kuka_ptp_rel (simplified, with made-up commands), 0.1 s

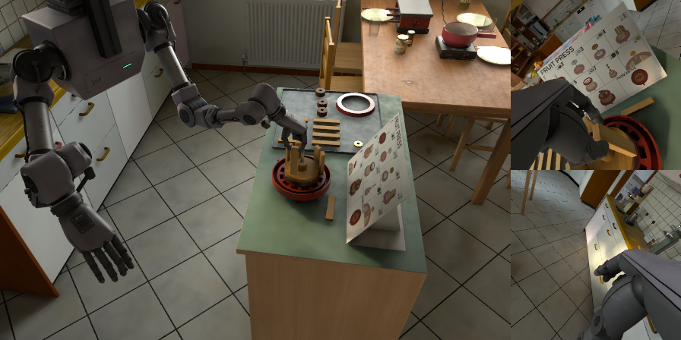R joints 41 28 99 29 -102 4, 593 -425 1182, 0 0 -100, 100 0 0, 96, tips 15 -12 123, 26 105 124, 5 106 125, -16 106 122, -40 102 103. L joints 30 -7 87 -28 -85 31, 612 287 1030, 2 2 -100, -81 -58 -3, 11, tips 14 -28 124, 22 -63 126, 5 -44 64, -12 -43 57, -28 -40 51. Torso joints 784. Base. Camera 1206 -638 1929, -47 57 -67, 78 62 -3

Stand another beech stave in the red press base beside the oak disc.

L: PTP_REL {A1 -1.03, A2 0.67, A3 -0.68, A4 2.16, A5 2.69, A6 -1.99}
L: GRIP(0.0)
L: SET_thumb({thumb_x 0.6, thumb_y -2.4, thumb_z -0.2})
L: SET_index({index_x 0.0, index_y 2.0, index_z 0.0})
